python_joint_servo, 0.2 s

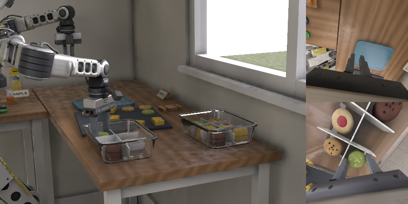R joints 103 94 -118 130 -101 79 -85, 287 -366 828, 0 0 -100, -85 -53 0, 53. L joints 96 59 -81 107 97 -102 -50, 420 272 982, 0 0 -100, 99 -15 0, 15. Torso joints 353. Base. Camera -290 -1747 1268, 48 85 -22, 87 -49 -3
right.servo_j([1.790, 1.635, -2.062, 2.262, -1.759, 1.373, -1.482])
right.gripper.move(0.053)
left.servo_j([1.671, 1.035, -1.416, 1.861, 1.686, -1.786, -0.874])
left.gripper.move(0.015)
torso.move(0.353)
base.move(0.000, 0.000, 0.000)

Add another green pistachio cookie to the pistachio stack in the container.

right.gripper.move(0.056)
